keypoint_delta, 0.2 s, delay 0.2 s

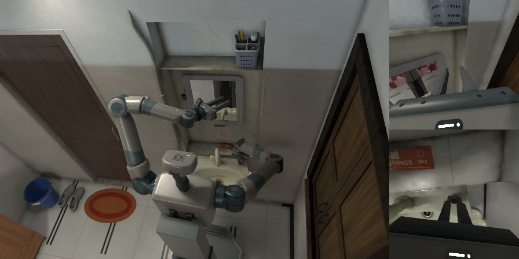R 78 2001 1096, 0 100 0, 91 0 -42, 17. L -6 1191 1033, 71 30 63, 69 -12 -72, 35. Base. Camera 2827, -11 80 58, 99 14 0

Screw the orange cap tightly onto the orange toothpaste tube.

R539457467503501492498501509 L512590497475553500463567482 B500500500
